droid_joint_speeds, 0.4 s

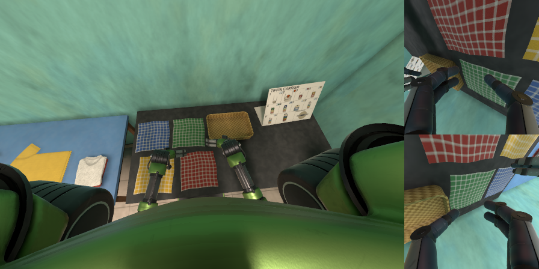R joints -15 -25 122 -16 -67 -66, 418 -99 178, 48 55 -68, -25 83 49, 44, tips 0 -31 145, 12 31 147, -12 30 146. L joints -13 -25 115 -11 -69 -76, 380 102 123, 30 -57 -76, 26 82 -51, 45, tips 0 32 145, 12 -30 146, -12 -30 146. Torso joints 778. Base. Camera 92 -7 962, 43 -5 -90, -11 -99 0

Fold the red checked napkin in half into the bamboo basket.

[-0.18, -0.03, -0.09, -0.12, 0.13, -0.43, 0.65, 0.000, 0.000, 0.000, 0.000, 0.000, 0.000, 0.000, 0.000, 0.000, -0.22, -0.02, -0.05, -0.17, 0.09, -0.33, 0.65, 0.000, 0.000, 0.000, 0.000, 0.000, 0.000, 0.000, 0.000, 0.000, 0.000, 0.000, 0.000, 0.000]
